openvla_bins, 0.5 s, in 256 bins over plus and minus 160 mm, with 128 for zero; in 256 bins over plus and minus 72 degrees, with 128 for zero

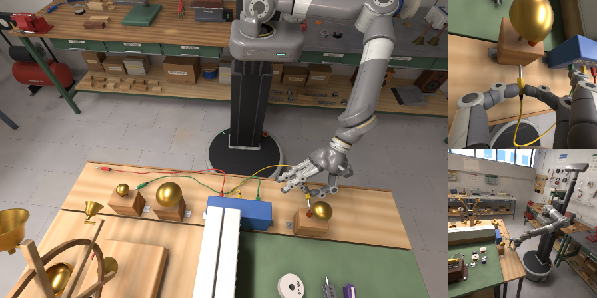R 286 149 751, -41 85 33, -91 -37 -18, 6, tips 0 -18 158, 30 98 175, 0 12 160, -30 102 174. Base. Camera 760, -1 -60 -80

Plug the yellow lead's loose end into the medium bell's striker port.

128 135 123 129 128 128 0 128 128 128 128 128 128 128 128 128 128 128 128 128 128 128
